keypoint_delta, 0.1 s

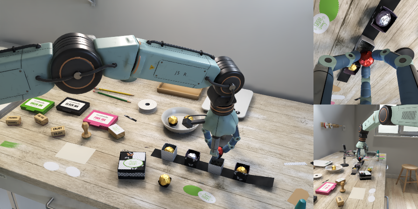R 177 657 770, 5 99 10, 38 -12 92, 25, tips 0 -19 146, 18 11 146, -18 10 147. Camera 740, 0 55 83, 100 -1 0

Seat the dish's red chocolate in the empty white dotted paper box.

R500508501508498513497502486t500503499i495498498m506497497
